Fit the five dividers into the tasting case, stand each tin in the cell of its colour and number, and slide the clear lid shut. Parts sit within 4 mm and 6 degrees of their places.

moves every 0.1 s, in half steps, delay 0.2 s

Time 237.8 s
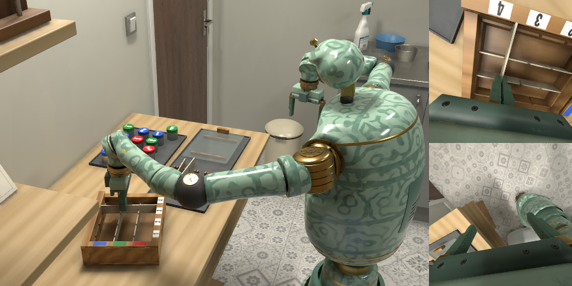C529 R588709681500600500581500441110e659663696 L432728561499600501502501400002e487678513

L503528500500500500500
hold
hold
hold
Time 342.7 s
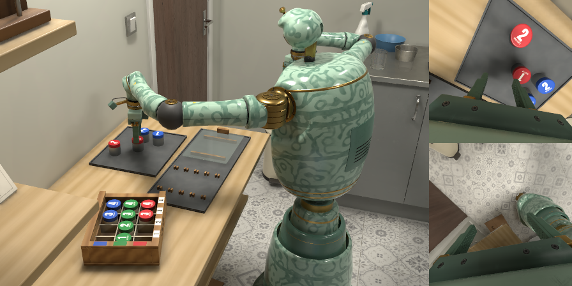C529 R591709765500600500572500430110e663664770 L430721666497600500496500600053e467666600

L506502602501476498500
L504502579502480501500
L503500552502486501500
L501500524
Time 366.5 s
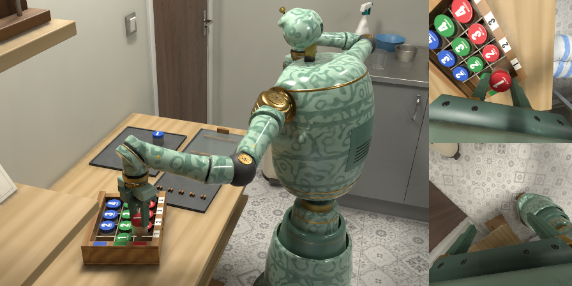C529 R591709765500600500572500430110e663664770 L448712527499600501571502429043e517678538

L502548501
L502546501
L503544500e505526504
L500530500
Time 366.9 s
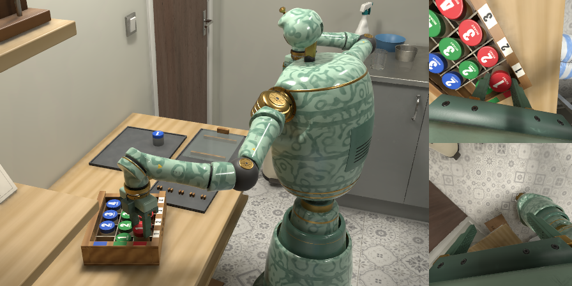C529 R591709765500600500572500430110e663664770 L448723527499600500571501429043e519681538

L500516500500500500510
L500506500500500500505
L500502500
hold
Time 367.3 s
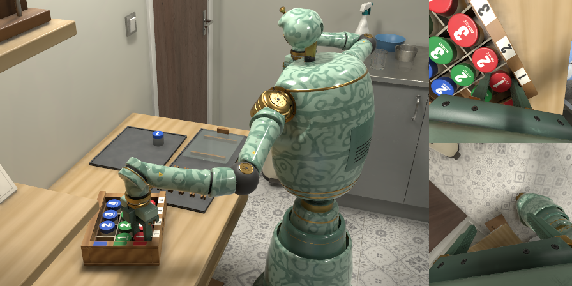C529 R591709765500600500572500430110e663664770 L448728527499600500571501429043e520685539

hold
hold
L501498498
L501484498
L501470498
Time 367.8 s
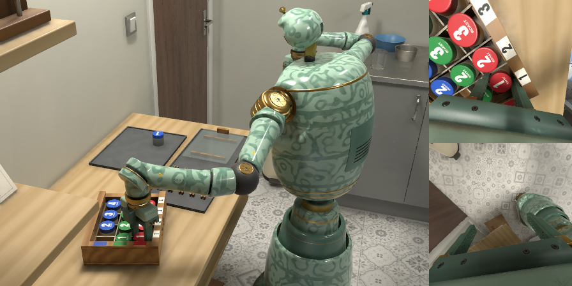C529 R591709765500600500572500430110e663664770 L448729527499600500571501429048e520685539

L500458500
L501454506499498502505
L497458534499492502500
L498468568500484500500e500484497
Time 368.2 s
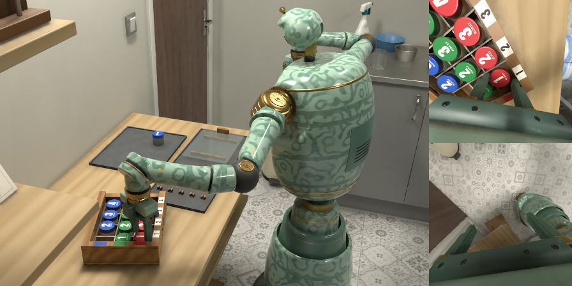C529 R591709765500600500572500430110e663664770 L448723527499600500571501429048e519682538

L499484595500476497500e497482497
L497498612501472498500e493480499
L497504620500470500500e485484503
L497504622500470500500
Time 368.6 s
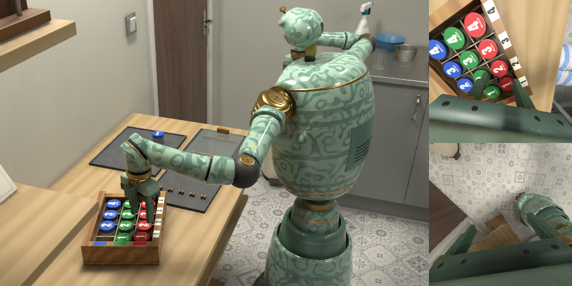C529 R591709765500600500572500430110e663663770 L448716541499600499578500438053e520678537

L497504622501470498500
L497504622503468500500
L496502624502468501500e447486523
L496502624500470500500
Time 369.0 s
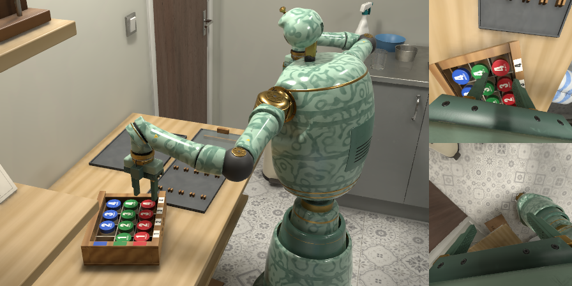C529 R591709765500600500572500430110e663663770 L448717567499600499590500457053e514673539

L495502621501470498500
L495504621503470500500
L497504622502470501500
L497502622502470501500
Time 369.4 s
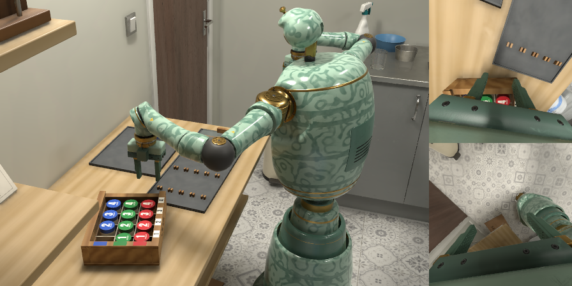C529 R591709765500600500572500430110e663663770 L447718594500600499598500480053e501669546

L497502622502470501500
L495502621502470501500
L495502621502470501500
L495502621502470501500e443484593
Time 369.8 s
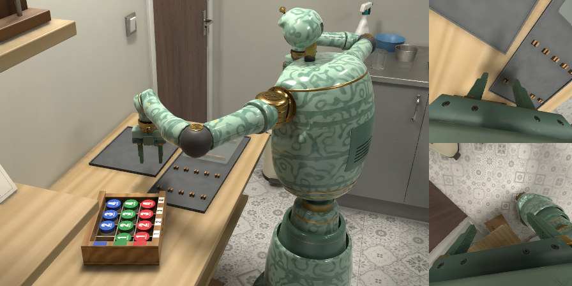C529 R591709765500600500572500430110e663663770 L447719621500600500600500502053e485666560

L495502621502470501500e450480601
L495502621502470501500
L495502621502470501500
L494502620502470501500
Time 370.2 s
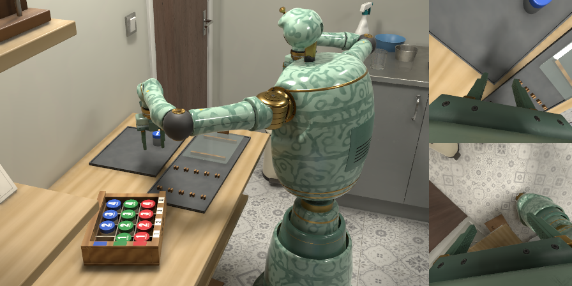C529 R591709765500600500572500430110e663664770 L446720648500600500597500525053e473663580

L495502618502470504500
L496502611502472504500
L496500586503478503500
L495500556502486501500
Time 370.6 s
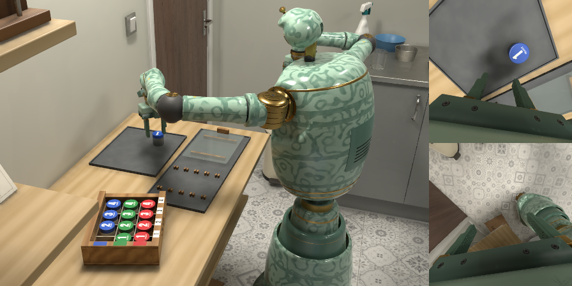C529 R591709765500600500572500430110e663664770 L446721675500600500588500547053e467661605

L497498526
L499498507
L498498499502500501500
hold
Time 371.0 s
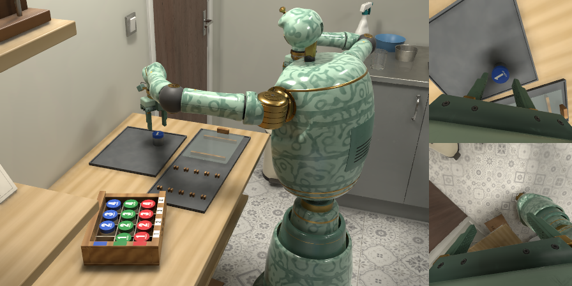C529 R591709765500600500572500430110e663664770 L446722689500600500582500557053e467661619

hold
hold
L503516500
L503532500
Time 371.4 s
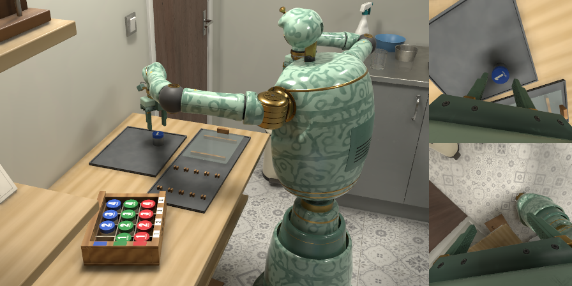C529 R591709765500600500572500430110e663664770 L446722689500600501582500557053e467661619

L500538500
L500534500
L501522498
L501510498500500500460
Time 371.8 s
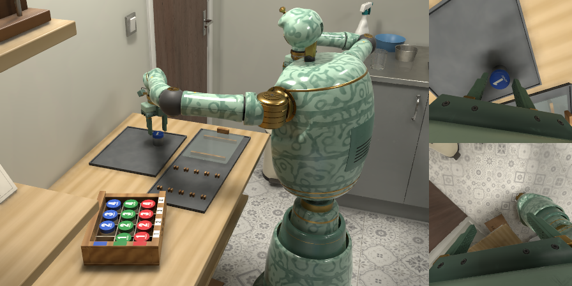C529 R591709765500600500572500430110e663664770 L446728689500600501582500557053e467664619

L500504500500500500460
L500502500500500500460
L500502500502500501490
L500498500502500501490
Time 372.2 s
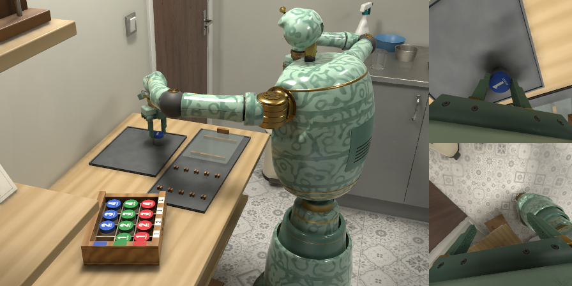C529 R591709765500600500572500430110e663664770 L446731689500600501582500557043e467666619

L500486500500498500490
L500466500
L501440498
L502422494500502500500
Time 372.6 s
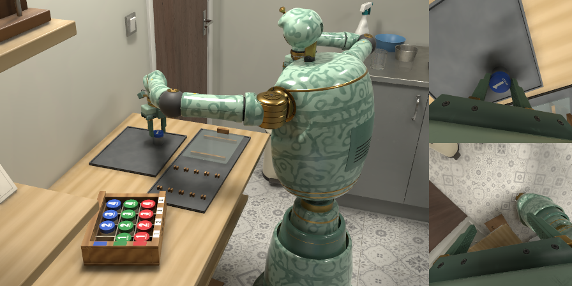C529 R591709765500600500572500430110e663664770 L446729689500600501582500557043e467665619

L499424470500508500500
L492440441500514500500
L486466408498522499500
L485490383498528499500
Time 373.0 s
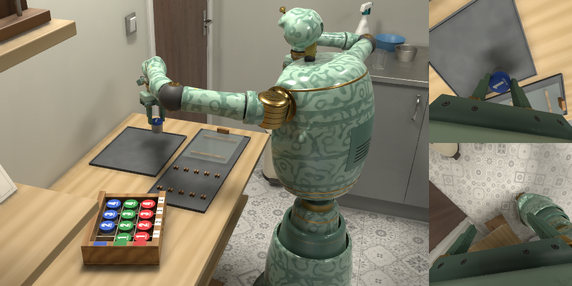C529 R591709765500600500572500430110e663664770 L446715686499600501584500555043e467658615

L486500376498530499500
L486502376498532499500
L484502375498532499500
L484502375498530499500
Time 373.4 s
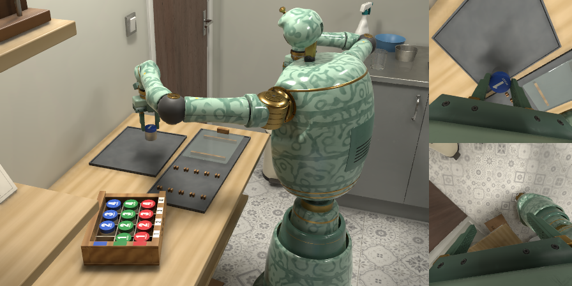C529 R591709765500600500572500430110e663664770 L442711660499600501594501535043e469659594

L486502374498530499500
L486502374498532499500
L484502375498530499500
L483502377498530499500
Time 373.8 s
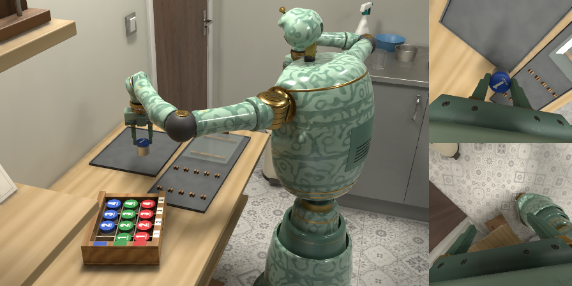C529 R591709765500600500572500430110e663664770 L438711633499600501599501512043e476663573

L484502375498530499500
L486502376500530500500
L486502376499530502500
L485500378499530502500
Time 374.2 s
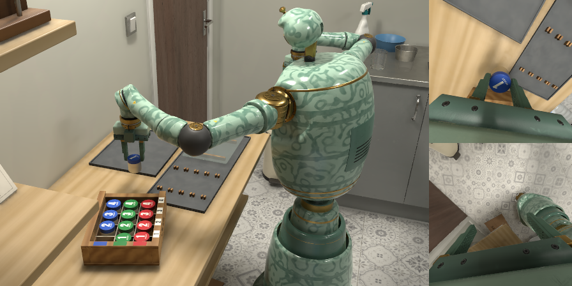C529 R591709765500600500572500430110e663664770 L434711605500600501599500489043e487665558

L485500378498530499500
Re500498500 L485500378498530499500e525512479
L483500379499530502500
L483502379499530502500
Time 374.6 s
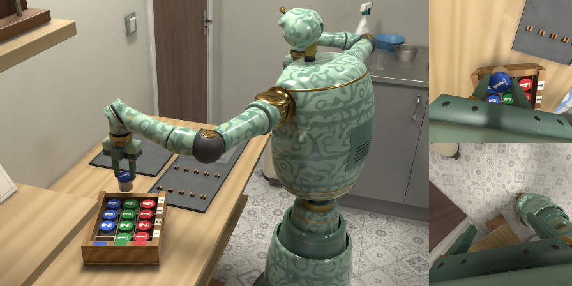C529 R591709765500600500572500430110e663664770 L430711578500600501594500466043e496667550

L485500378499530502500
L483500379499530502500
L484500382499530502500
L483500389499528502500
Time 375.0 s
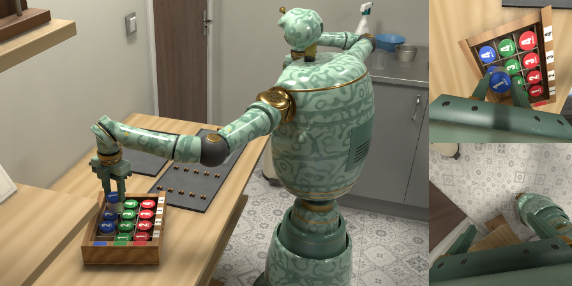C529 R591709765500600500572500430110e663663770 L426712551499600501584501446043e498668548

L486498413499522502500
L490498443499514502500
L495498472497508500500
hold
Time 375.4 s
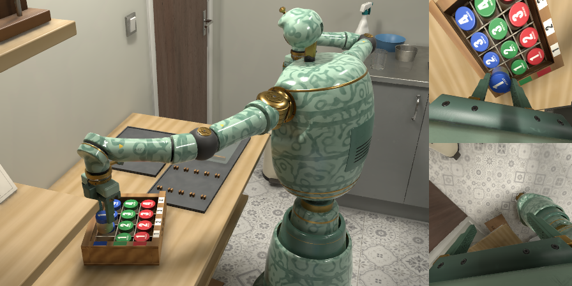C529 R591709765500600500572500430110e663663770 L423712529499600502572502431043e492666553

hold
hold
L499518502
L497538500499500502500
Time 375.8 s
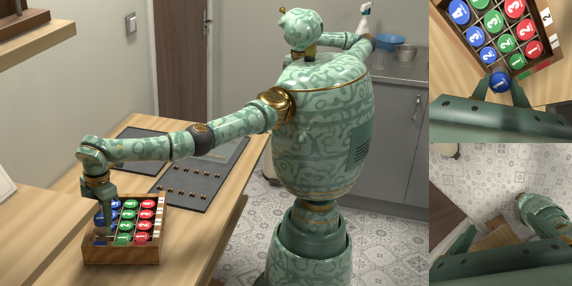C529 R591709765500600500572500430110e663663770 L422712527500600500571501429043e489665556

L498546499
L500546500
L500546500
L500542500
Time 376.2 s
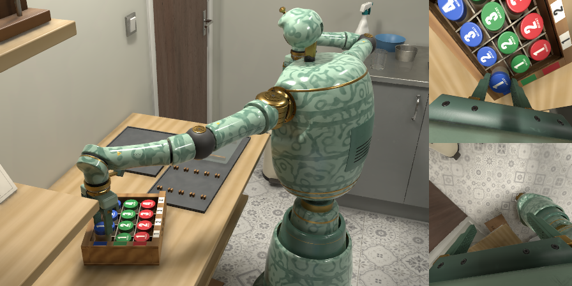C529 R591709765500600500572500430110e663663770 L422721527499600500571500429043e489666555

L500528500
L500514500502500501510
L500506500502500501505
L500498500
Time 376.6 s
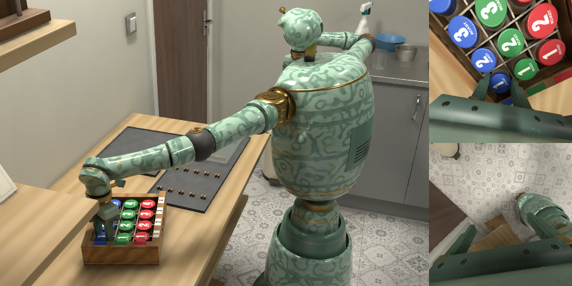C529 R591709765500600500572500430110e663663770 L422729527499600500571501429044e489668556

L500484500
L503470500
L502460501
L503456505500498500488
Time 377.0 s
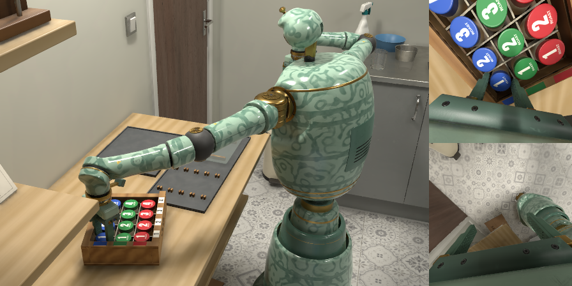C529 R591709765500600500572500430110e663663770 L422727528499600500570501429048e489668556

L514466530498490499500
Re500498500 L526474553498482499500e554514454
L540484577500474500500
L552498600501468498500
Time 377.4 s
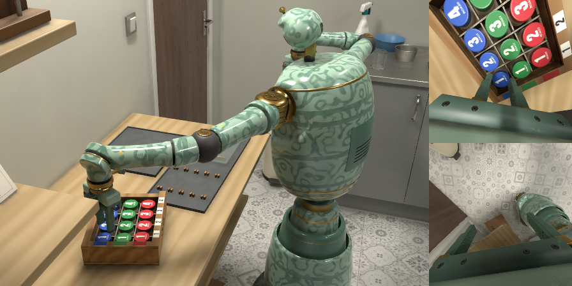C529 R591709765500600500572500430110e663663770 L423719530499600500573501432036e493667552

L558504611501464498500
L557504615501462498500e536504478
L557504615501462498500e527502486
L557506615501462498500e514494493
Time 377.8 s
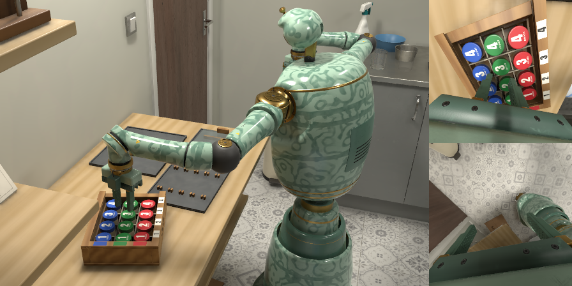C529 R591709765500600500572500430110e663663770 L435718554498600499588501453036e507670543

L559506617503462497500e505490497
L559504617504462498500e496488502
L557506615504462498500e481490510
L557506615501462498500e472488515
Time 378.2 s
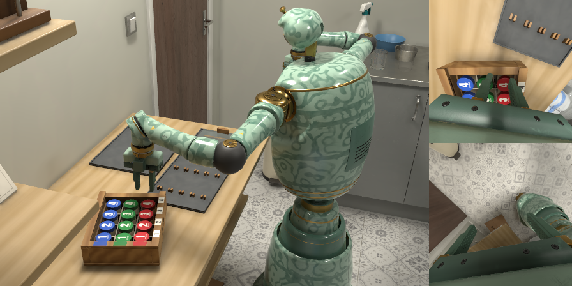C529 R591709765500600500572500430110e663663770 L448718579498600499598502480036e510669540

L557504615501462498500e461488522
L559506617501462498500e449496530
L559506617501462498500
L556506617503462500500
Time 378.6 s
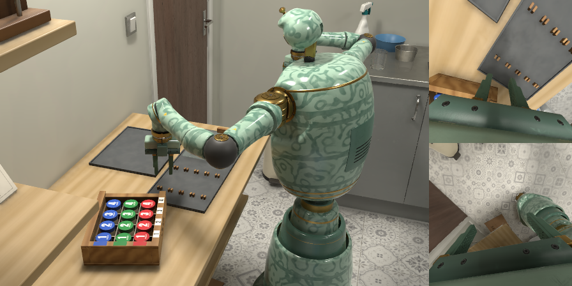C529 R591709765500600500572500430110e663663770 L460719604498600499600502509036e505667544

L558506618504462498500
L559504617503464497500
L559504617501464498500
L559506617503462500500e426498608
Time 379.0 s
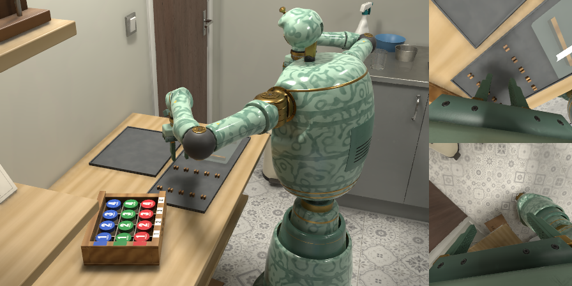C529 R591709765500600500572500430110e663663770 L473721629498600500593501537036e490667555

L559506617503462500500
L557504615501462498500
L559506617501462498500
L559506617502462501500
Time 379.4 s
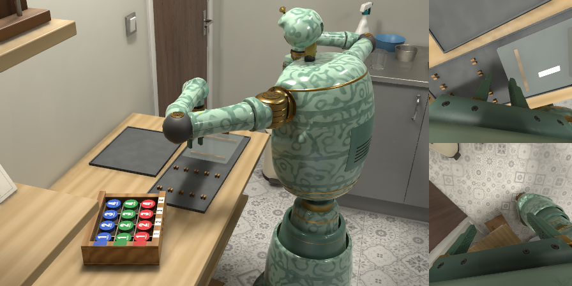C529 R591709765500600500572500430110e663663770 L485722654499600500579501561036e473667579

L559504614502462501500
L559504614503462500500
L559506614503464500500
L556506611503464500500
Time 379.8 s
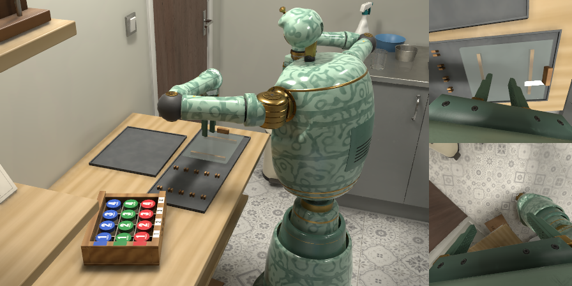C529 R591709765500600500572500430110e663663770 L498723679498600500558501581036e467664610

L547504591503470500500
L534502565503478500500e523502569
L522502536501488498500
L510502513501496498500
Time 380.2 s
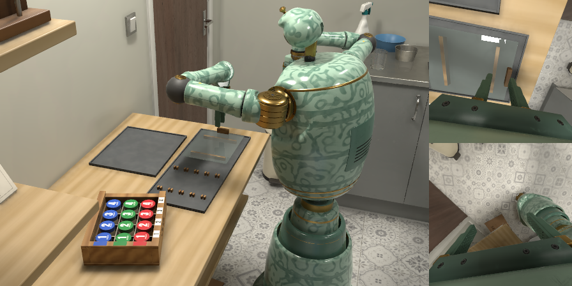C529 R591709765500600500572500430110e663663770 L509724700498600500537501593036e471661637

hold
hold
hold
hold
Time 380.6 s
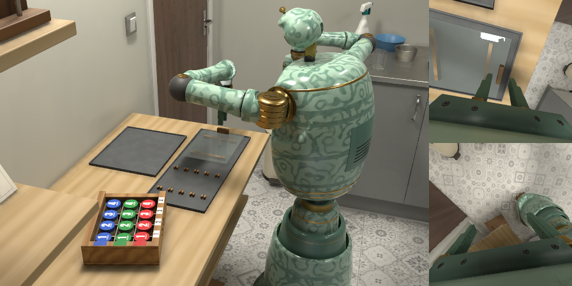C529 R591709765500600500572500430110e663663770 L511724703499600500534500594036e473661642

hold
L501500498
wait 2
L503520497500500497500
L507538495499502494500
L505544497501502496500
L501542498
